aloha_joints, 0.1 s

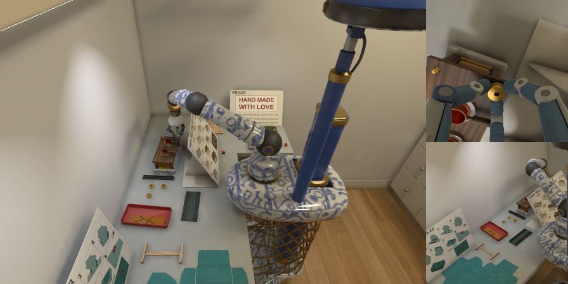R joints 11 63 -52 77 51 64 124, 494 -355 100, 0 1 -100, -97 23 0, 20, tips 0 -18 146, 14 9 145, -16 9 146. Torso joints 578. Base. Camera 308 827 993, -1 -78 -62, -100 1 1
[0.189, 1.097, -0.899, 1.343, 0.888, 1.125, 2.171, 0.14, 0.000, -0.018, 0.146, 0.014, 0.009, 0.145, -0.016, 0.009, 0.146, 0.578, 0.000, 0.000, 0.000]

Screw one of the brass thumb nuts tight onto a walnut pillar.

[0.189, 1.102, -0.903, 1.338, 0.888, 1.127, 2.191, 0.04, 0.000, -0.011, 0.143, 0.007, 0.005, 0.142, -0.006, 0.005, 0.142, 0.578, 0.000, 0.000, 0.000]
